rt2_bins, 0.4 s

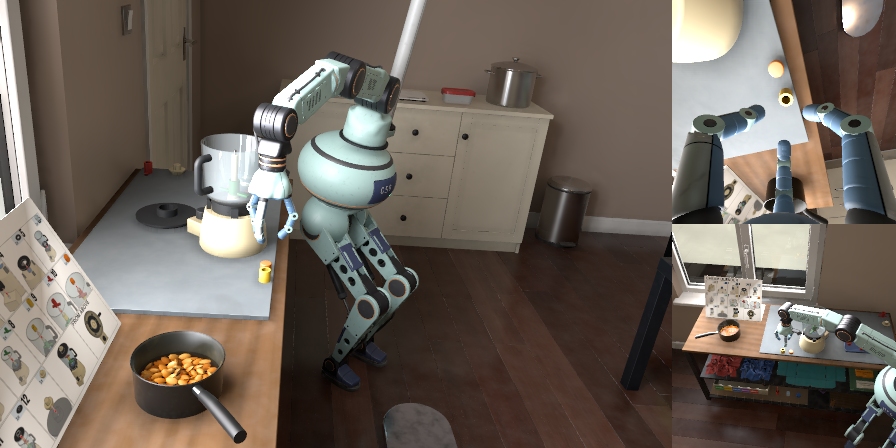R 128 -704 130, 1 -6 -100, 98 -17 2, 50, tips 0 -33 147, 29 16 147, -28 17 147. Base. Camera 931 -1665 694, -50 77 -39, 82 57 9

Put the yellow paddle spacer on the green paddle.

0 129 123 93 125 129 139 165 128 128 128 128 128 128 128 128 128 128 128 128
